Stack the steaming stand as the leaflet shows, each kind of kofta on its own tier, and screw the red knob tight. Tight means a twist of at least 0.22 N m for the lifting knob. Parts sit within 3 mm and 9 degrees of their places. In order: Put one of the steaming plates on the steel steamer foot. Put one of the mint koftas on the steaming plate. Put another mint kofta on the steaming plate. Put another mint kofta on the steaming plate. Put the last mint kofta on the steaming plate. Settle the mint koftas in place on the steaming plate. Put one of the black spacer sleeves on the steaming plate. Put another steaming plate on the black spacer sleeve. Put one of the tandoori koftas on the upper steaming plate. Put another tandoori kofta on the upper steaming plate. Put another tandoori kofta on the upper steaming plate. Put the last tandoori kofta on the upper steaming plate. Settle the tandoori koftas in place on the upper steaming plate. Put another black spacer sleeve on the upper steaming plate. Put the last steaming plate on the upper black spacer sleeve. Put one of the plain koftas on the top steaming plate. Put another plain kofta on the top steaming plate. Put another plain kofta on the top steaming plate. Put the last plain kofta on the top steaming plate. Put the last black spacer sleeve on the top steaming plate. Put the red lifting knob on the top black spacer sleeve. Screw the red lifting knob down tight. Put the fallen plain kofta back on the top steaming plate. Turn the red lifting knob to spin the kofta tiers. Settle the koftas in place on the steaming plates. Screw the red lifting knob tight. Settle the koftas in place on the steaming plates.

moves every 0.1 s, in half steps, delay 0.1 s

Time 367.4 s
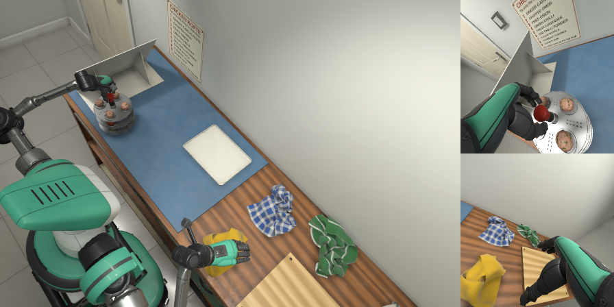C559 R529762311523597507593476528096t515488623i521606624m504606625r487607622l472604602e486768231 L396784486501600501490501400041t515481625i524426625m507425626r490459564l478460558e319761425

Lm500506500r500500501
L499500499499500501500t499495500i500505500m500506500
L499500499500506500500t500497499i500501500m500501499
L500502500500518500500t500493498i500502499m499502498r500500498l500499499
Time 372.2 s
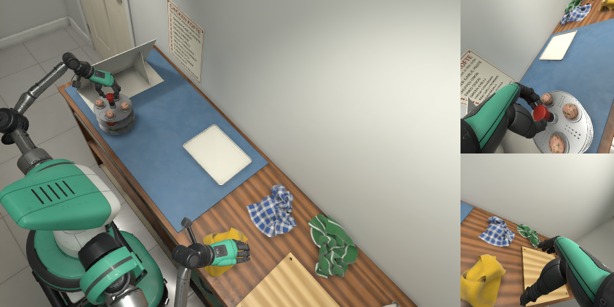C559 R529761311523597507593476528096t515488623i521606624m504606625r487607622l472604602e486768231 L395784486500600500401500490027t516474624i524432625m506432625r490459558l479459552e321766427

L500498500501556501500
L500498500501530501500r500498499
hold
hold
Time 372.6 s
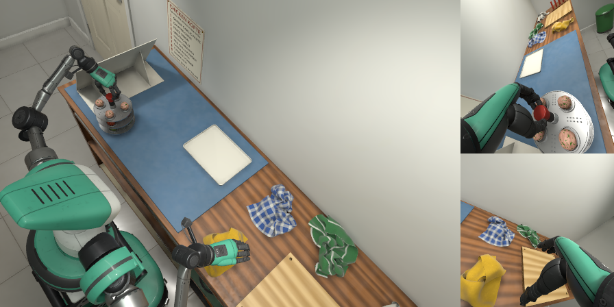C559 R529761311523597507593476528096t515488623i521606624m504606625r487607622l472604602e486768231 L396784486501600500405501531027t516474624i524432625m506432625r490458556l478458551e332773436

hold
hold
L499496499
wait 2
L499496499500490500500t499490498i499505499m500504499
L499498499500476500500t500497500i500502500m500502500
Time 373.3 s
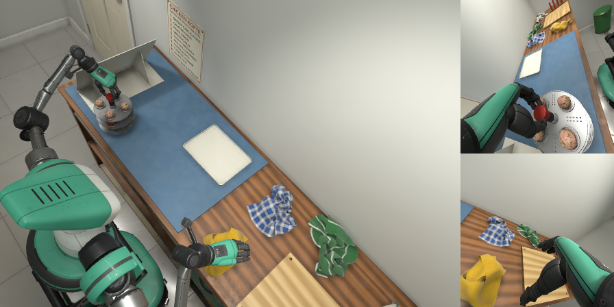C559 R529761311523597507593476528096t515488623i521606624m504606625r487607622l472604602e486768231 L396784486500600500405500531027t516474624i524432625m506432625r490457556l478458551e332773436

L499498499500448500500t500501500i500499500m500499500
L500498500499422499500t501501500i500499500
L501498499499406499500t501502500i500498500m500498500e429444435
L501500499499402499500t501502500i500498500m500498500
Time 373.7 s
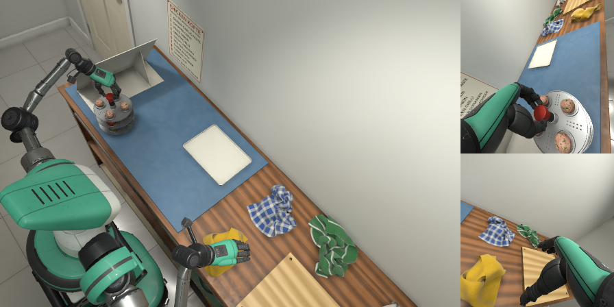C559 R529761311523597507593476528096t515488623i521606624m504606625r487607622l472604602e486768231 L395784486500600500400500499031t515476625i524430625m506431625r490457556l478458551e323767429

L501502499499402499500t500505500i500495500m500495500r500501501l500501501
L500500500499404499500i500496500r500501502e474460461
L499500499500404500500r500502506l501502505
L500500500500404500500t499501500r500501504l501501504
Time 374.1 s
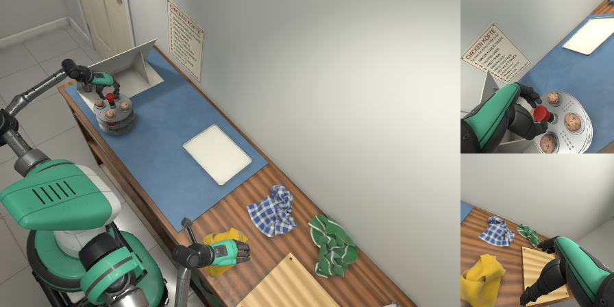C559 R529761311523597507593476528096t515488623i521606624m504606625r487607622l472604602e486769231 L395784486500600499422499437039t516480625i524426625m506426625r490458557l478459552e314758419

L501502499500402500500m501500500r500503504l501502504e517494517
L501500501500406500500r500502503l500501504
L501500501500420500500r500501503l500500504
L500500500500440500500t500496500i500503500m500503500r500499504
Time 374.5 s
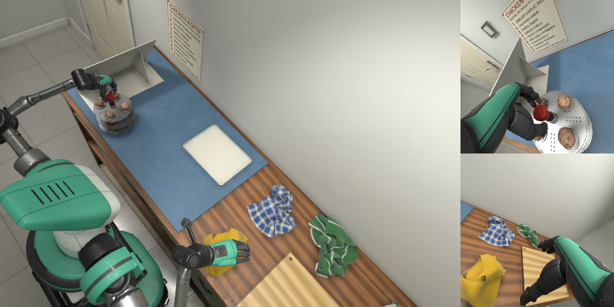C559 R529761311523597507593476527096t515488623i521606624m504606625r487607622l472604602e486769231 L396784486500600500477500403041t515481625i524425625m506425625r490461562l479461557e317756421

L499500499500468500500t500494500i500505500m500505500
Lm500505500
Lt500495500i500505500m500505500
L500500500499504501500t500498499i499501500m500501499
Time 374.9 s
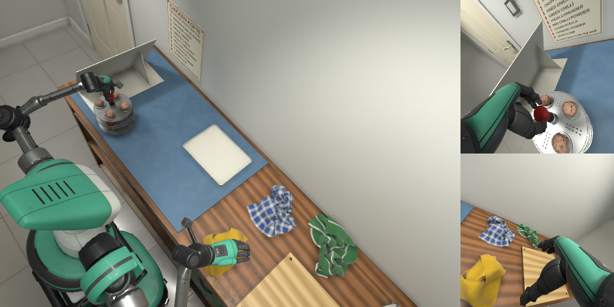C559 R529762311523597507593476528096t515488623i521606624m504606625r487607622l472604602e486769231 L396784486501600501505501400032t515477625i524429625m507430625r490460566l478461560e321762427

L500500500499518501500t500493498i499502499m500502498r500500499l501500499
L500500500500534500500t501488497i499504499m500504498r500500497l501500497
L499500499500560500500t501486497i499505499m500506499
L500500500500580500500r500500497
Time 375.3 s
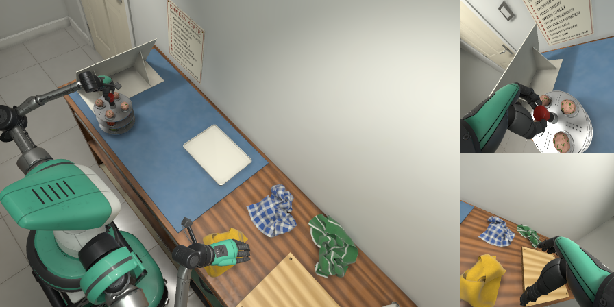C559 R529762311523597507593476528096t515488623i521606624m504606625r487607622l472604602e486769231 L396784486500600500493500400029t516475624i523431625m506431624r490460565l479461559e319759425

L499498501501592499500t500487497i500507499m500506499r500500497l500500498
L499498501500594497500m499507498l500500498
L500498500500594497500t499487497r500500497l500500498
L501498501501594499500i499507498r500500497l501499498
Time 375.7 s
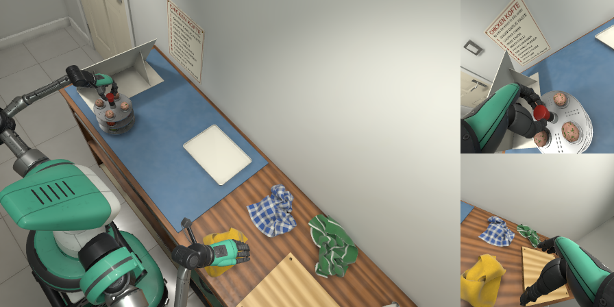C559 R529761311523597507593476528096t515488623i521606624m504606625r487607622l472604602e486769231 L395784486500600500439500421028t516474624i524431625m506431625r490460561l479461556e314756418

L500498500501596499500
L500498500500596500500r500499497l500499498
L499498501500594500500
L500498503503590500500
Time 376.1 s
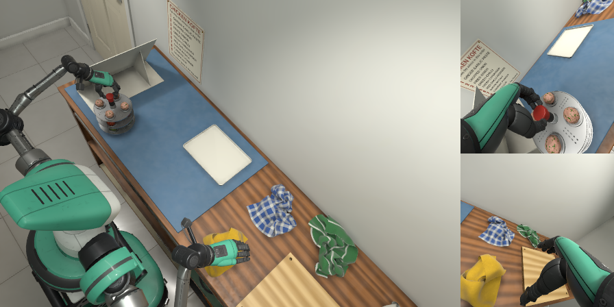C559 R529761311523597507593476528096t515488623i521606624m504606625r487607622l472604602e486769231 L395784486500600500403500474027t516474624i524432625m505432625r490460558l479460553e318763424

L500498500503576500500m501506498r499499499l500499498
L500498500500554500500t498490497i499505499m501505498r500499499l500499499
L500498500499520501500t499497500i500501500m500502500r500499500l500500501
L500498500499488501500t500501500i500499500m499500500r500501501l500501501
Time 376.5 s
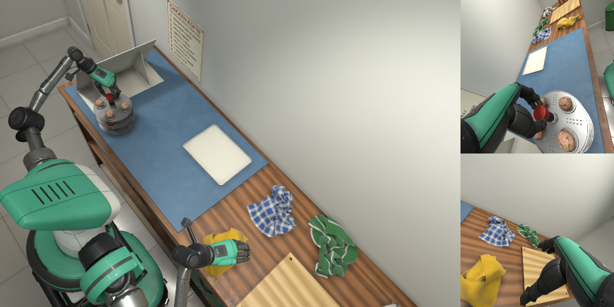C559 R529761311523597507593476528096t515488623i521606624m504606625r487607622l472604602e486769231 L396784486501600500403501526027t516474624i524432625m506432625r490459556l478458551e330772435

L499498499500450503500t500501500i500498500m499499500
L499500499499422501500t500501500i500498500m500498500
L500500497500406500500t500502500i500497500m500497500
L501500499499402499500t500505500i500495500m500495500r500500501l501500501e441442435
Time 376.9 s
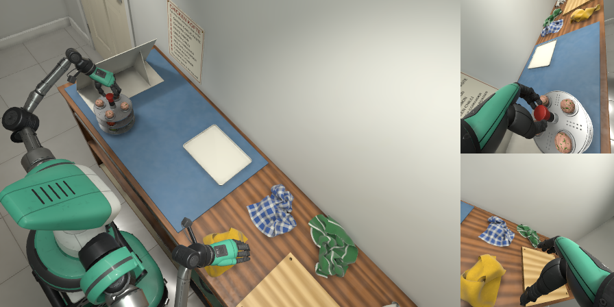C559 R529761311523597507593476528096t515488623i521606624m504606625r487607622l472604602e486769231 L395784486499600499400499500031t516476625i524430625m505430625r490460557l478459552e323768430

L501500499499402499500i500496500m500496500r500500503
L500502500499402499500i500498500m501497500r500501504l501501505
L500500500500402500500r500500506e486466474
L500500500501404499500t499501500
